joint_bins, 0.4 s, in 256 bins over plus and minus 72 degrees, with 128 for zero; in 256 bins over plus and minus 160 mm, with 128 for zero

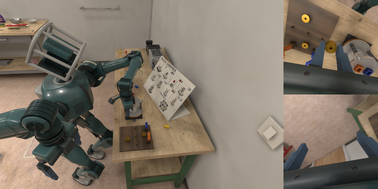R joints 6 131 22 100 -43 105 -157, 317 -361 333, 0 0 -100, 0 100 0, 110. L joints 111 22 -90 107 -70 92 -61, 370 32 152, 0 0 -100, -56 83 0, 25. Torso joints 245. Base. Camera 606 -522 820, -20 73 -66, 96 29 3

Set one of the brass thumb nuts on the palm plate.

128 128 128 128 128 128 128 255 134 159 131 151 135 134 132 33 129 128 128 128
